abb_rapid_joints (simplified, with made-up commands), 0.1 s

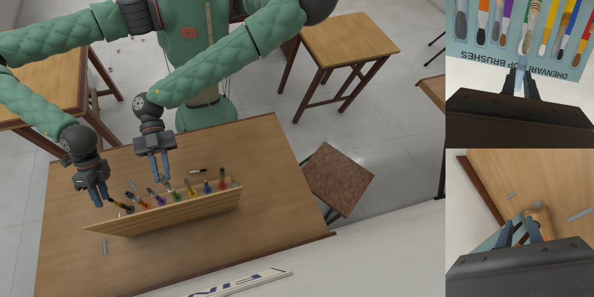R joints 106 74 -107 118 59 -64 -24, 777 -461 127, 63 -9 -78, -75 20 -63, 29. L joints 119 1 -114 103 40 -82 -64, 802 -237 255, 96 0 -28, 0 100 0, 18. Torso joints 531. Base. Camera 1032 -122 807, -44 11 -89, 25 97 0
T_ROB_R: MoveAbsJ [106.0,73.9,-106.6,118.1,59.3,-64.2,-24.1], v10, fine, tool0;
T_ROB_R: g_MoveTo 29.3;
T_ROB_L: MoveAbsJ [119.0,1.3,-114.4,103.0,39.7,-82.2,-64.0], v10, fine, tool0;
T_ROB_L: g_MoveTo 17.7;
Set_torso [531.4];
Set_base [0.0,0.0,0.0];

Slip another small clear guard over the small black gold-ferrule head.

T_ROB_R: MoveAbsJ [105.4,73.4,-105.7,114.4,65.5,-65.0,-21.1], v150, fine, tool0;
T_ROB_L: MoveAbsJ [119.0,1.3,-114.4,102.9,39.7,-82.1,-64.1], v10, fine, tool0;
T_ROB_L: g_MoveTo 15.6;
Set_base [0.1,0.0,0.0];
